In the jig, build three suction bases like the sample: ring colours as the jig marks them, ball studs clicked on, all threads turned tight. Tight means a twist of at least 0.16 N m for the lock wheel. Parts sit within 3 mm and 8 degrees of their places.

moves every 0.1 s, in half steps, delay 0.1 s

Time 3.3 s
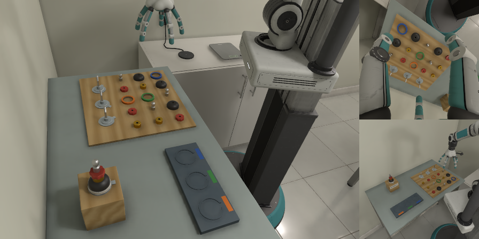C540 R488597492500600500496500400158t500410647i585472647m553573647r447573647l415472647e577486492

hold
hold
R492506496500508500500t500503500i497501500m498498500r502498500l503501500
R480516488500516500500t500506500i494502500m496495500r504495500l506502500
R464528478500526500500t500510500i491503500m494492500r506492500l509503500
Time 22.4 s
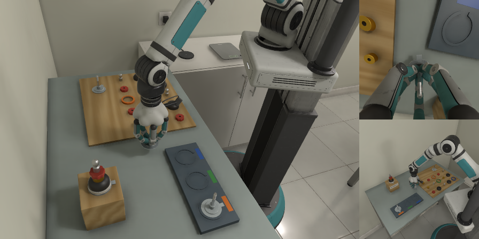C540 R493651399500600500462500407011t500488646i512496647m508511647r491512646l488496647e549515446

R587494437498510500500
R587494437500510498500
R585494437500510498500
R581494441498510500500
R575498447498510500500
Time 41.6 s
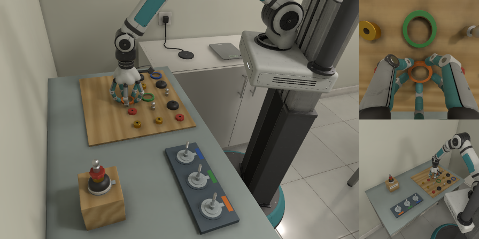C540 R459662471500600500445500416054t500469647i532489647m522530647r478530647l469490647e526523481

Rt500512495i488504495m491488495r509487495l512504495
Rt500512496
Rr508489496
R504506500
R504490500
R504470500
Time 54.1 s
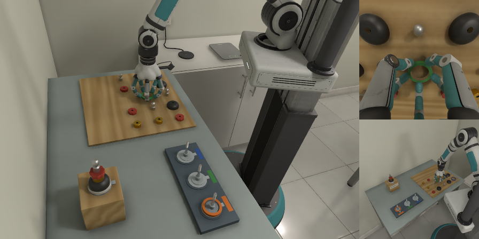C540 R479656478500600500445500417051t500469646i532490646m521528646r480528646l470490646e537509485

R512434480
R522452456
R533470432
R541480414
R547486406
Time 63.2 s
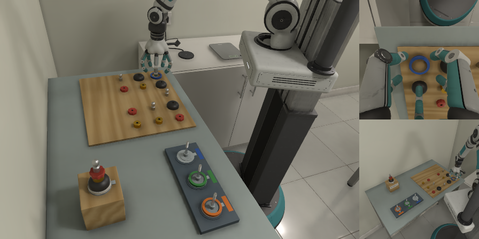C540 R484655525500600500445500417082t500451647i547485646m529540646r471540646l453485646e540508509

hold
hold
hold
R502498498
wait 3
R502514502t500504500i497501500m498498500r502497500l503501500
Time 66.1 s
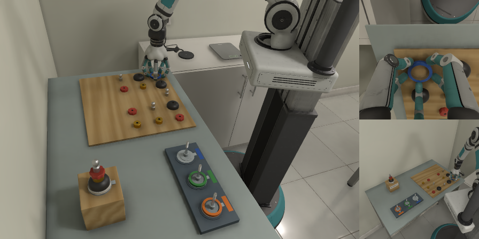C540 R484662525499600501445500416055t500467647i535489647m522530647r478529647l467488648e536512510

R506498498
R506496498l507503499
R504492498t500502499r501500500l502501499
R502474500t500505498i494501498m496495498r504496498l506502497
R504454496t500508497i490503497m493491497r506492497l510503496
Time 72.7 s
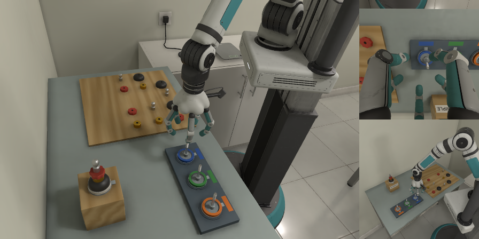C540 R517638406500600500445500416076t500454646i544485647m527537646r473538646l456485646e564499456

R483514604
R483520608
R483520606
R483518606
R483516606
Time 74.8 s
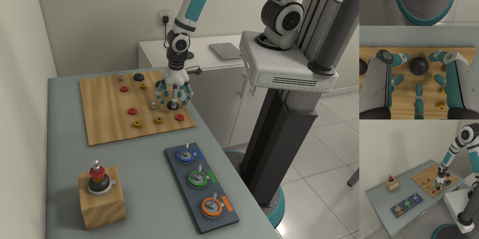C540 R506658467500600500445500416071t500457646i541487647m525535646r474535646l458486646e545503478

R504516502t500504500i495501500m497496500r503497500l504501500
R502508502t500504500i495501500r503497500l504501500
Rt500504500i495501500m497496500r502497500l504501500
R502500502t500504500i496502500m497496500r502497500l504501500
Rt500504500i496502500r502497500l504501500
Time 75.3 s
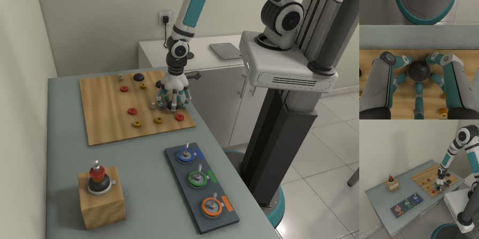C540 R506662467500600500445500416059t500463646i535488646m522530646r478531646l464488646e543505477

Rt500504500i496502500m497496500r502497500l504501500
Rt500504500i496501500m497496500r502497500l504501500
Rt500504500i495501500r502497500l504501500
R502500502t500504500i495501500m497496500r502497500l504501500
R502504502t500499500i499500500m501500500r500501500l504501500
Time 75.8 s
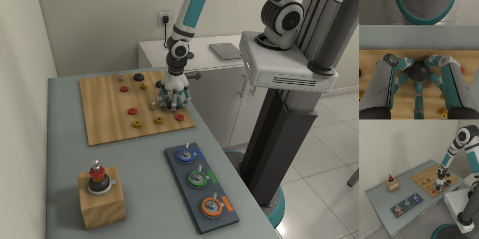C540 R507662467500600500445500416049t500468647i530490647m518526647r480528647l469490646e543505477

R500506502t500502499i496501498m498496498r502497499l503501499
R500508502t500506498i491503496m495492496r505492497l508503497
Rt500510496i485505494m491488494r508488495l512504495
R502508502l512505495
hold
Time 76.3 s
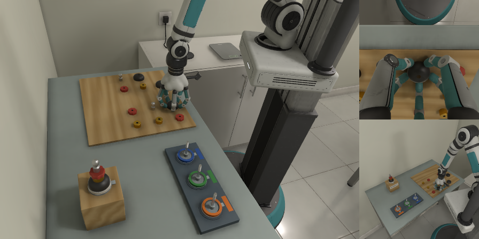C540 R506662467500600500445500416047t500469646i529490646m518524646r481526646l470490646e543505477

hold
R502488502
R502468502
R502438502
R504418500
R506422486
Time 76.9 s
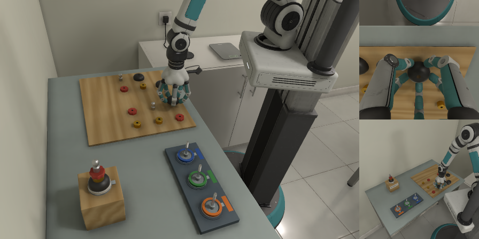C540 R506651467500600500445500416047t500469646i529491646m517525646r481526646l470490646e552498479

R512440468
R517462440
R523478414
R527488400
R529490396
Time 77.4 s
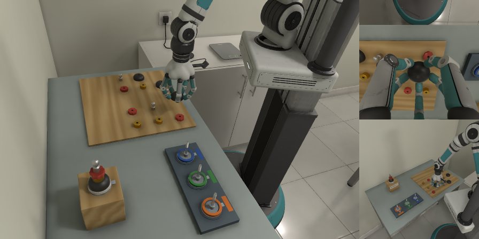C540 R511641448500600501445500416046t500469646i529491646m517525646r481526646l470490646e562494474

R529490396
R531490396
R529490394
R529490394i487503495m494489495r508490495l512505495
R529490394
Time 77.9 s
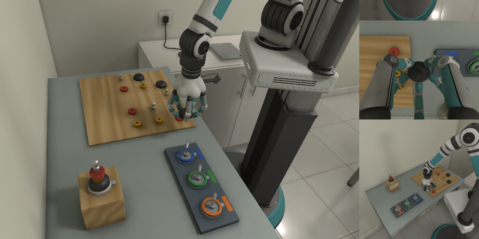C540 R519639420500600501445500416046t500469646i529491646m517525646r481526646l470490646e565496462

R529490396
R529490396
R529490396
R529490396
R529490396
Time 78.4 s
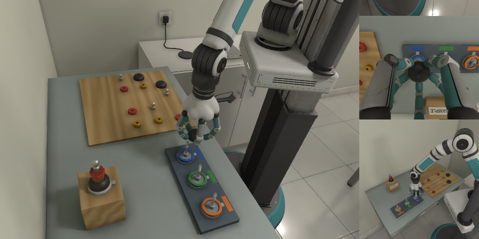C540 R526637391500600501445500416046t500469646i529490646m518524646r481526646l470490646e568501449

R529490396
R527490396
R527490396
R529492398
R527500406
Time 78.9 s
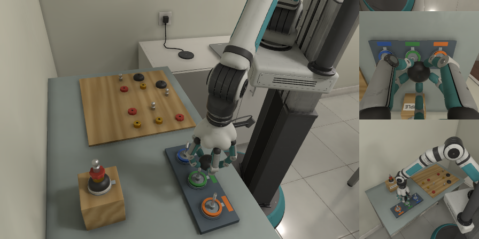C540 R533635362500600501445501416046t500469646i529490646m518524646r481526646l470490646e570511435

R523510420
R515522448
R508532474
R502528490
R502516500
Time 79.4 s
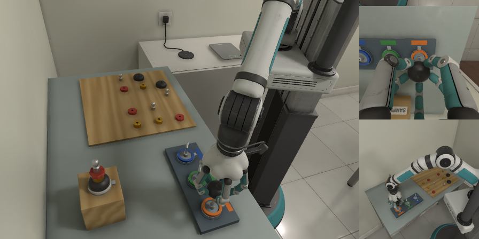C540 R537641349500600501445500416046t500469646i529490646m518524646r481526646l470490646e570520426

R502506502i487504495m492490496r507489496
hold
R500498502
hold
hold
hold
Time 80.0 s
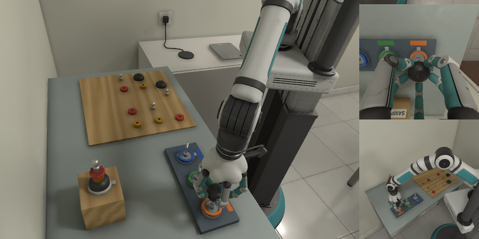C540 R537642349500600500445500416046t500469646i529491646m517525647r481526646l470490646e570521426

hold
R500498504
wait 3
R502500502m493489495r507489495
R502504502
R502510502
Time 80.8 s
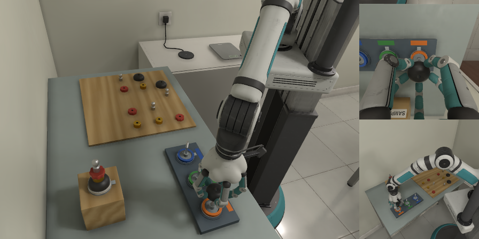C540 R537643349500600500445500416046t500469646i529491646m518524647r481526646l470490646e570521426

R502512502
R502514502
R502512502
R502508502
hold
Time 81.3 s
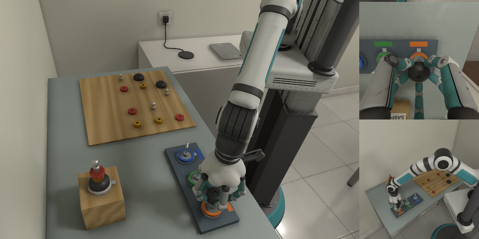C540 R537646349500600500445500416046t500469646i529491646m518524646r481526646l470490646e569523425

hold
hold
R500508502
R500520502
R500530502
R502534502
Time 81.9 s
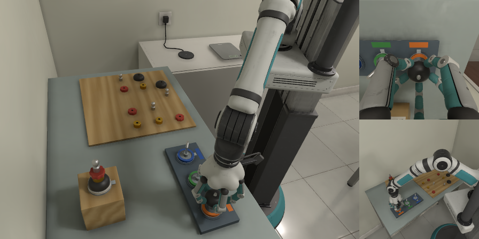C540 R537651349500600500445500416046t500469646i529491646m518524646r481526646l470490646e569525423

R502534504
R502528502
R500518502
R500510502
hold
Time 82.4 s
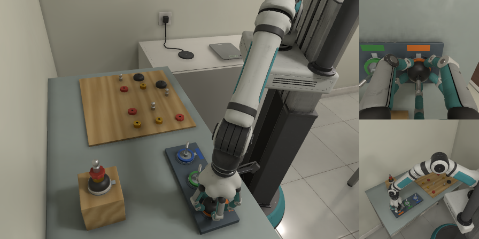C540 R537657349500600500445500416046t500469646i529491646m518524646r481526646l470490646e568529421

R502502504
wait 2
R502500504t500507498i491502497m495491496r506491496l509504497
R502498504t500502499i497501499m498497499r502497499l503501499
Rt500499500i501500500m500501500r500501500l499500500
R502498502m500501500
Rt500499500m500501500r499501500l499500500
Ri501500500m501501500
Rt500497500i503499500m502502500r498502500l497499500
R500494502t500493500i509497500m506507500r496505500l493498500
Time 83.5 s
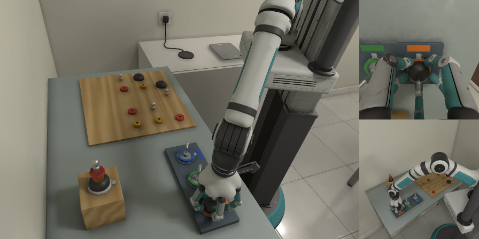C540 R537657349500600500445500416051t500467646i531490647m519526647r480528646l468489646e568529421

R500472502t500490500i511496500m507509500r494508500l490497500
R502446502t500490500i511496500m507509500r494508500l490497500
R502420502
R500408504r498503500
R496418516
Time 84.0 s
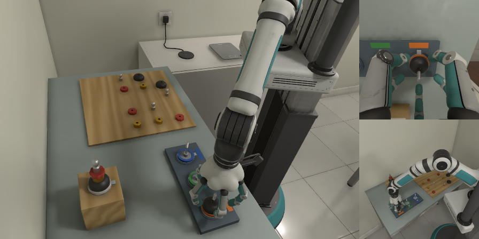C540 R537645349500600500445500416074t500455646i543486647m527536647r473537647l457486646e570520426

R492442534
R483470564
R475490590
R471502606500502500500
R471504610
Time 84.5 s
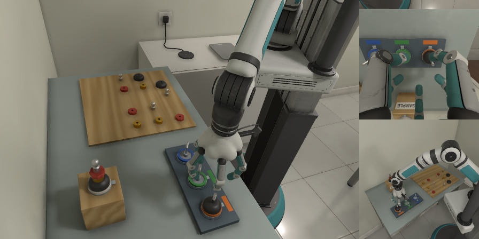C540 R532635364500600500445500416076t500454646i544486647m527537647r473537647l456485646e569508438

R469506612
R469506612
R469506610
R469506610
R471508612
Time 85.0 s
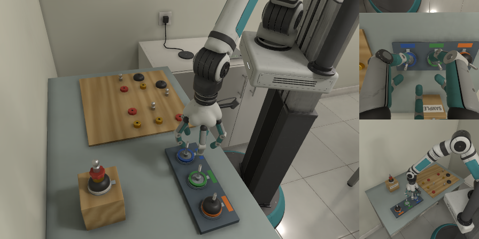C540 R524637394500600499445500417076t500454646i544486647m527537647r473537647l456485646e566500452

R471508612
R469506612
R469506610
R471506610
R471506610
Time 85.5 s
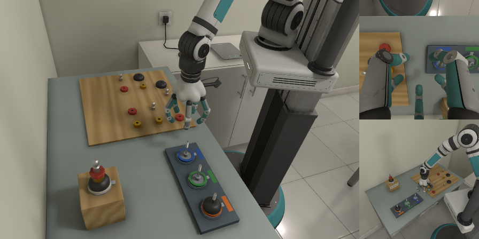C540 R515639424500600499445499417076t500454646i544486647m527537647r473537647l456485646e563496465

R469506612
R469506612
R471506610
R471506610
R469506612
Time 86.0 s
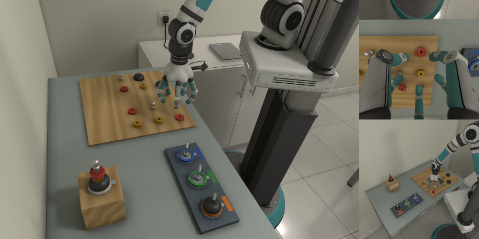C540 R507641453500600499445499417076t500454646i544486647m527537647r473537647l456485646e559494477

R469506612
R469508610
R469506610
R469506612
R469508610
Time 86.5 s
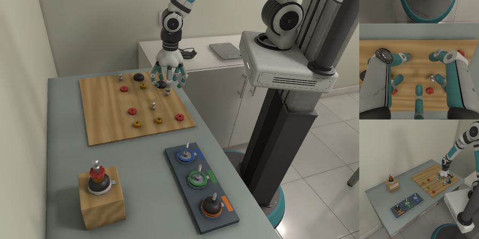C540 R498643483500600499445499417076t500454646i544486647m527537647r473537647l456485646e553496490

R471516600
R475524586
R485536558
R494540530
R498532510
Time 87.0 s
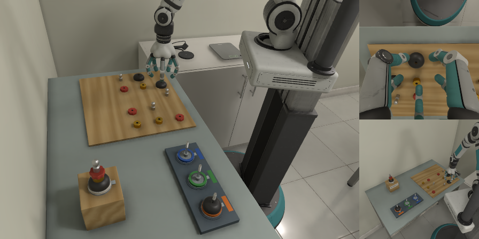C540 R492650505500600499445500417076t500454646i544486647m527537647r473537647l456485646e545502499

R500520504
hold
hold
R502498500
hold
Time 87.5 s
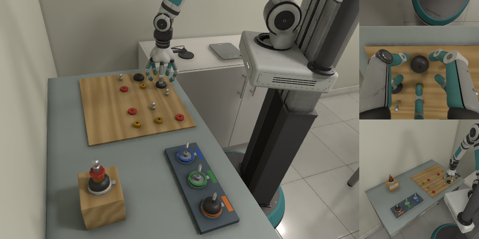C540 R492654505500600500445500417076t500454646i544486647m527537647r473537647l456485646e543504499

hold
hold
hold
R504500500
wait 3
R502512502t500503500i497501500m497497500r502497500l503501500
R502526502t500504500i495502500m497496500r503496500l504502500
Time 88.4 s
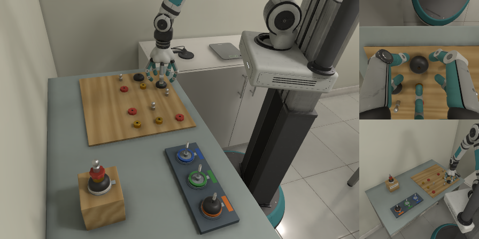C540 R492655505500600500445500417076t500454646i544486647m527537647r473537647l456485646e542504499

R502532502t500504500m497496500
R502528502t500504500i495502500m497496500r503496500l504502500
R502518502t500504500i495502500m497496500r503496500l504501500
R502508500t500504500i495502500m497496500r503496500l504501500
R502502500t500504500i495502500m497496500r503496500l504501500
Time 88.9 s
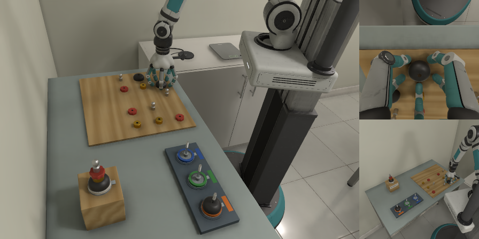C540 R492662505500600500445500417062t500461646i537488647m523531647r477532647l462488646e538508500

Rt500504500i495501500m497496500r503496500l504501500
Rt500504500i495501500m497495500r503496500l504501500
Rt500504500i495501500m496495499r503496500l504501500
Rt500504500i495502500m496495499r503496500l504501500
Rt500504501i499500500m496495500r501500500l504501501
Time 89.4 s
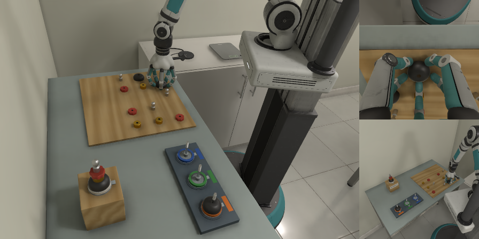C540 R492662505500600500445500417050t500467646i531490647m519526647r481527647l467489646e538508500

R502502502t500499500m499498500l504501500
R502506502m500500499r500500499l501501500
R502508502t500504498i493502498m496495498r504494498l504502498
R502510502t500509497i488504496m493491496r507489496l510503496
Rt500512496i484505494m490487494r510486494l514505494
hold
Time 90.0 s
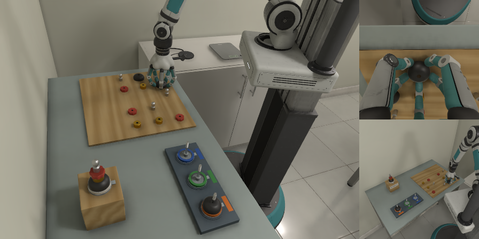C540 R492662505500600500445500417047t500468646i530490646m518525646r481526646l470490646e537509500

hold
R502490502m491488494
R502470502
R502444500
R506428494
R512436474
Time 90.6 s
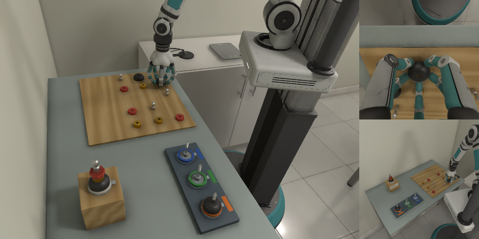C540 R492654505500600500445500417046t500468646i529490646m518524646r481525646l471490646e545502499

R518454450
R521472422
R527484404
R529488396
R531490396
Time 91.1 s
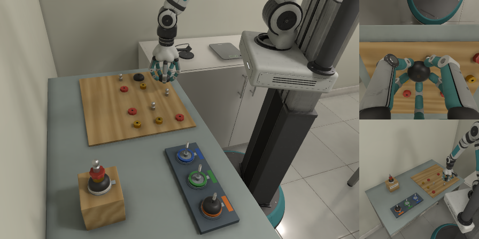C540 R497645486500600500445500417046t500468646i529490646m518524646r481525646l471490646e553496488

R529490396
R531490398
R531488398
R529488396
R529490396
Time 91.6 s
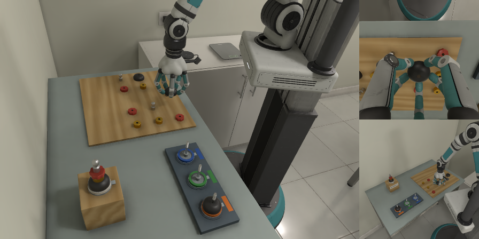C540 R505643458500600501445501417046t500468646i529490646m518524646r481525646l471490646e558495476

R529490396
R531488398
R529488396
R529490396
R529490396i486506494r510488494l512505495
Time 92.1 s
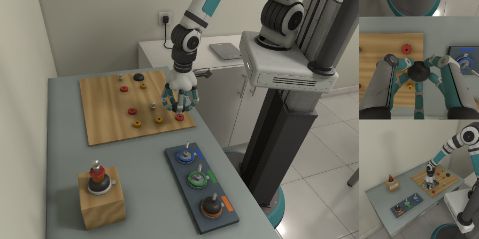C540 R512640429500600501445500417046t500468646i529490646m518524646r481525646l471490646e562496464

R531488398
R531488398
R531490398
R529488398
R529488398
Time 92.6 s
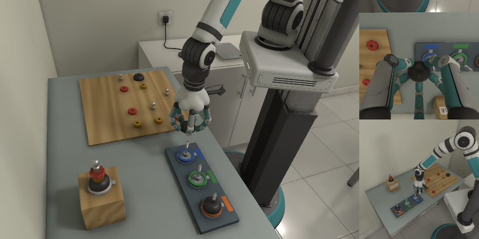C540 R520638401500600501445500417046t500469646i529491646m518524646r482526646l471490646e566500452

R529490398
R527496404
R525502416
R519516442
R512526468
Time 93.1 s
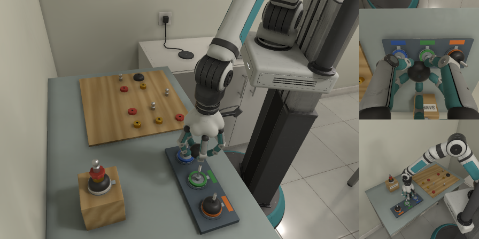C540 R527637375500600500445500417046t500469646i529491646m518524646r482526646l471490646e567508440

R504524488
R502514498
R502506500
hold
hold
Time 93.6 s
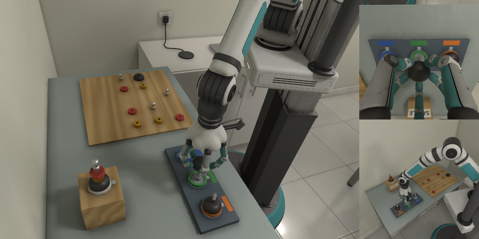C540 R528642372500600500445500417046t500469646i529491646m518524646r482526646l471490646e566510437

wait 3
R500496504
Rm491487494l511505496
hold
hold
R502502502
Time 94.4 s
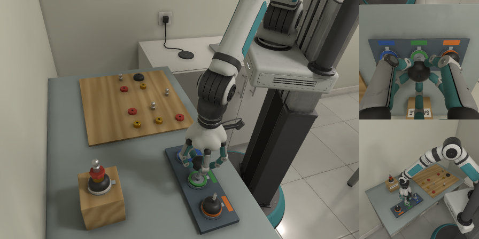C540 R528642372500600500445500417046t500469646i529491646m518524646r482526646l470490646e566510438

R502506502
R502510502
R502512502
R502514502
R502514502
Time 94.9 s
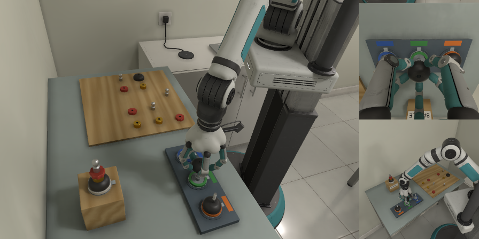C540 R528645372500600500445500417046t500469646i529491646m518524646r482526646l470490646e566512436

R502508502
hold
hold
R500508502
R500520502
R502532502
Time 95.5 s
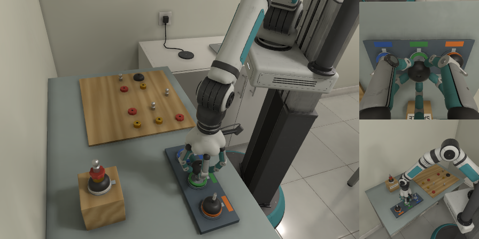C540 R528648372500600500445500417046t500469646i529491646m518524646r482526646l470490646e565514435

R502536502
R502532502
R502526504
R502518504
R502512502
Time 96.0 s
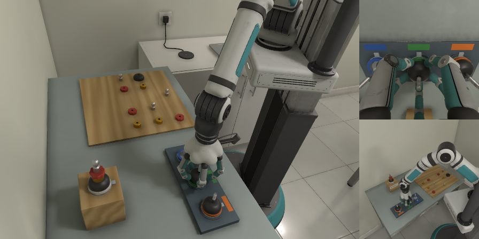C540 R528657373500600500445500417046t500469646i529491646m518524646r482526646l470490646e563518432

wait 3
Rt500505498i493503497m495494497r505494497l506503498
Rt500501500i499500500m500499500r500499500l501500500
R500498502t500499500i501500500m500501500r500501500l499500500
Rr500501500
Rt500499500i501500500m500501500r500501500l499500500
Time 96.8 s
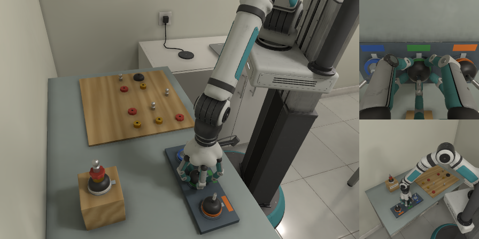C540 R528657372500600500445500417050t500467646i531490647m518526647r481527647l469490646e563519431

Rt500499500m501501500r499501500l499500500
Rt500495500i505498500m503504500r497504500l495498500
R502494502t500491500i510497500m507509500r495506500l492497500
R502472502t500489500i512496500m508510500r494508500l489497500
R502448502r495507500l491497500
R502426504i505498500
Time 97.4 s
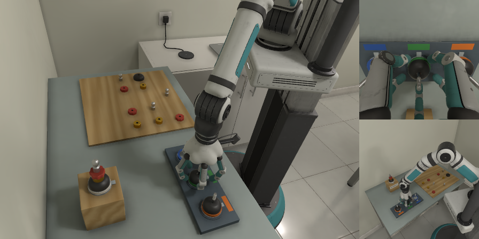C540 R528652372500600500445500417071t500456647i542487647m526535647r475535647l459487647e564515434

R502414506t500498500
R496424514r499501500
R488446530
R477472556
R467490580
